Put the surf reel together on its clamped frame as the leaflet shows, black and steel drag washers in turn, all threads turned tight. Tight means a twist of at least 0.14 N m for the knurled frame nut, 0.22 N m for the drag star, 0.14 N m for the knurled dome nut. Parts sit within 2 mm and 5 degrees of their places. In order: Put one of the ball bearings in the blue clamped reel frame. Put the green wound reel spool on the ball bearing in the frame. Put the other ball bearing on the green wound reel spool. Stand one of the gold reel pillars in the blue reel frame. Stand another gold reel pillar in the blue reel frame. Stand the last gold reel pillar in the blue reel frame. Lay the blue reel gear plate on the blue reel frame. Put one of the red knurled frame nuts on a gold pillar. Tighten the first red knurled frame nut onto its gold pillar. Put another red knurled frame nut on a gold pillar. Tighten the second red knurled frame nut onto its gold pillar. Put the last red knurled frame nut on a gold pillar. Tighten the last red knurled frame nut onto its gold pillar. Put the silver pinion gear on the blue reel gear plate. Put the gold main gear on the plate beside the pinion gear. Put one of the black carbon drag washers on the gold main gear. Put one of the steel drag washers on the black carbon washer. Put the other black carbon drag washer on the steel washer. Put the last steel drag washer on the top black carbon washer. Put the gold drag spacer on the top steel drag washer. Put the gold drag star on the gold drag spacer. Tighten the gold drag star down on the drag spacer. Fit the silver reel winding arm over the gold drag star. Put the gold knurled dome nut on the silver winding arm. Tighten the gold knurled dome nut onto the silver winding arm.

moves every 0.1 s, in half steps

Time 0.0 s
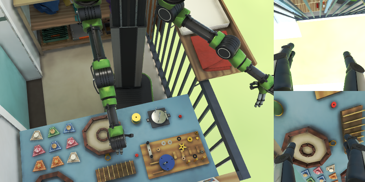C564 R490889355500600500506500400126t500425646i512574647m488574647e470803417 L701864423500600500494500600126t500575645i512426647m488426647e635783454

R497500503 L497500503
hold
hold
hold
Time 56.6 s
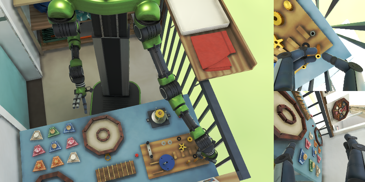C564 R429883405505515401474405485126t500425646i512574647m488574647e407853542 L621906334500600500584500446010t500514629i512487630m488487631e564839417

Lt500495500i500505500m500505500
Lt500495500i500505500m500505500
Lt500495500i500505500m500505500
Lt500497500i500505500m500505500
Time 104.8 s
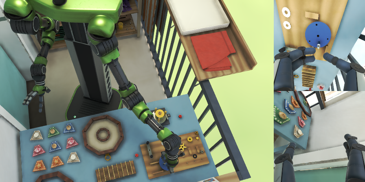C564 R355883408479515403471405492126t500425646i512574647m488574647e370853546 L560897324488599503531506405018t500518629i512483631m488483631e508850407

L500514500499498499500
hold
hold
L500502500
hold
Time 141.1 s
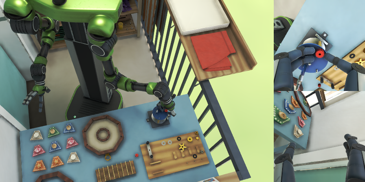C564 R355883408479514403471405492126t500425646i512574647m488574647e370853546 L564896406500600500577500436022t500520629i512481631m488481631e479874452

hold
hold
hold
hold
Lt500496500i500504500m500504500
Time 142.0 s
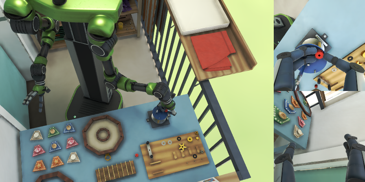C564 R355883408479514403471405492126t500425646i512574647m488574647e370853546 L564896407500600501580500440014t500517629i512486631m488486631e479874452

Li500505500m500505500
Li500500499m500505500
Lm500505500
Li500499499m500505500
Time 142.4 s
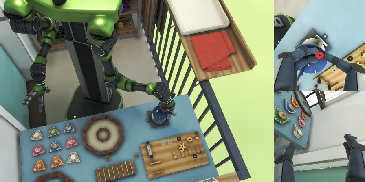C564 R355883408479514403471405492126t500425646i512574647m488574647e370853546 L564896407500600501580500440012t500519629i512487631m488492631e479874452

Lt500497498i500504498m500502498
Lt500489494i500509496m500507495
Lt500483489i500514493m500511492
L501500501500504500500
L501500501500516500500t500487491
L501500501497532500500t500489494i500512494m500509494
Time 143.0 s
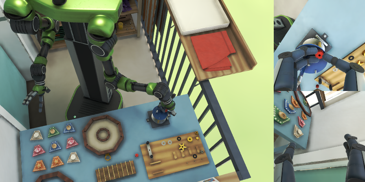C564 R354883408479514403471405492126t500425646i512574647m488574647e370853546 L564896407500600501578501437008t500516628i512487630m488493630e479874452

L501500501497544500500t500487492i500514493m500510493
L501500501499550499500t500486491i500515492m500510493
L501500501499552499500t500485490i500516491
L501500501499554499500t500485490i500518490m500507497
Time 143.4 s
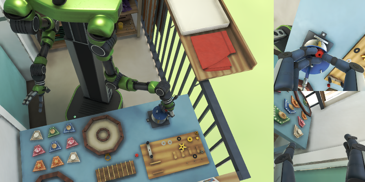C564 R354883408479514403471405492126t500425646i512574647m488574647e370852546 L564896407500600501559501419004t500514627i512486631m488499626e480873452

L501502501499554499500i500519489m500504499
L503502503499554499500i500520488
L503504503499554501500t500489495i500522485m500502500
L503506503499554501500
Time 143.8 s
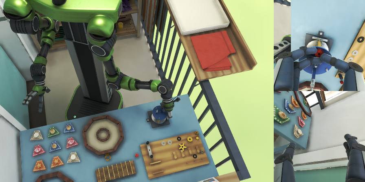C564 R354883408479514403471405492126t500425646i512574647m488574647e370852546 L564895407500600500533500406001t500511625i512486632m488502626e483873451

L503506503500556500500
L504506501500556500500i500523484m500500501
L504506501500556500500
L504506501500554500500i500524482
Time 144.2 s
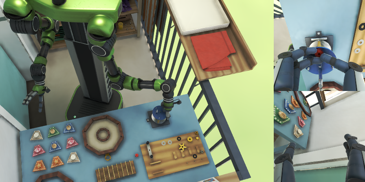C564 R354883408479514403471405492126t500425646i512574647m488574647e370852546 L564895407500600500505500400000t500511625i512485633m488502627e487872450

L504506501500554500500
L503506500500556500500
L503506500500556500500t500490496i500524481m500499502
L504506498499552501500
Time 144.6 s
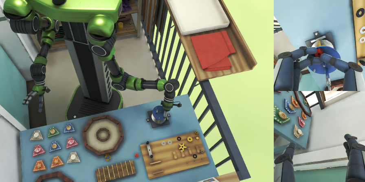C564 R354883408479514403471405492126t500425646i512574647m488574647e370853546 L564895407501600500476500403000t500511625i512485633m488502627e491871449

L504506498499540501500
Li500525480m500498502
L504508498500512500500
hold
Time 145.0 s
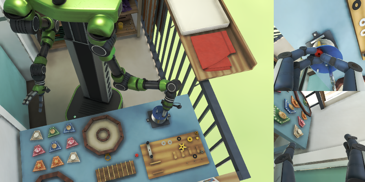C564 R354883409479514403471405492126t500425646i512574647m488574647e370852546 L564895407500600500464500407000t500511625i512485633m488502627e494871448

Li500525478m500497503
hold
L501504499500500500500
hold
Lt500491497i500526477m500496504
hold
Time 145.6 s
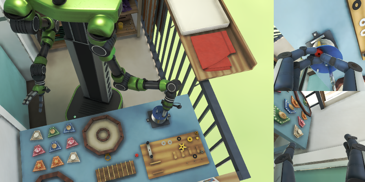C564 R354883408479514403471405492126t500425646i512574647m488574647e370853546 L564895407500600500464500407000t500511626i512485633m488502628e494871448

L500502500500500500500
Li500526476
hold
hold
L500502500500500500500
Li500526475m500495504
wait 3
Lt500495498i500516489m500497502
Lt500499500i500502499m500499500
